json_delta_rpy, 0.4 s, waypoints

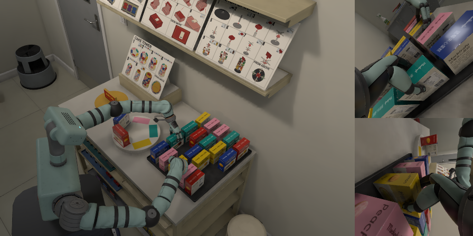R 621 30 84, 51 22 -83, -40 92 0, 39, tips 13 13 104, 17 65 105, 3 66 105. L 672 219 84, 0 0 -100, -40 92 0, 40, tips 13 -12 105, 18 -64 105, 4 -64 105. Base. Camera 258 -928 1417, 25 68 -69, 94 -34 1

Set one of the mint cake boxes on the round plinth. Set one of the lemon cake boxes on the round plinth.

{"right": {"position": {"x": -0.7, "y": -0.9, "z": 85.2}, "rotation": {"roll": 0.0, "pitch": -0.1, "yaw": 0.0}, "grip": 0.31, "thumb": {"thumb_x": 1.2, "thumb_y": 14.7, "thumb_z": -2.9}, "index": {"index_x": 0.6, "index_y": -10.2, "index_z": -1.7}, "middle": {"middle_x": 0.5, "middle_y": -6.3, "middle_z": -0.8}}, "left": {"position": {"x": -0.6, "y": -0.6, "z": 84.8}, "rotation": {"roll": 0.2, "pitch": 0.1, "yaw": 0.1}, "grip": 0.32, "thumb": {"thumb_x": 0.1, "thumb_y": -9.7, "thumb_z": -1.0}, "index": {"index_x": 0.1, "index_y": 5.9, "index_z": -1.0}, "middle": {"middle_x": 0.0, "middle_y": 4.0, "middle_z": -1.0}}, "base": {"forward": -0.1, "left": -0.3, "turn_left": -0.1}}
